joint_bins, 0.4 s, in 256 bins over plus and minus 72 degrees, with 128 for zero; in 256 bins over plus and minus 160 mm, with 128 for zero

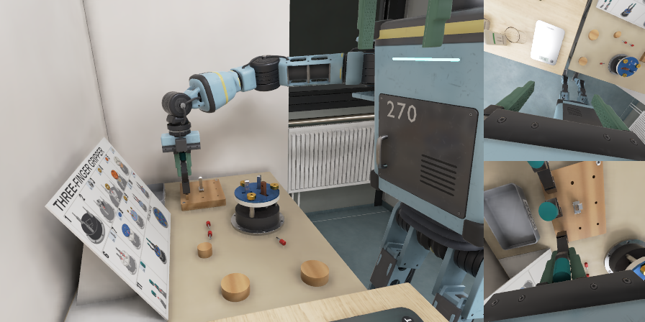R joints 96 37 -107 54 -79 77 -68, 580 -370 128, 0 1 -100, -100 10 1, 19. L joints 124 39 -74 104 -58 115 -105, 336 184 481, 0 0 -100, 0 -100 0, 110. Torso joints 521. Base. Camera 663 553 473, -26 -91 -33, -96 29 -4

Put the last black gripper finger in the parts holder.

128 128 128 128 128 128 128 0 128 128 128 128 128 128 128 255 128 128 128 128
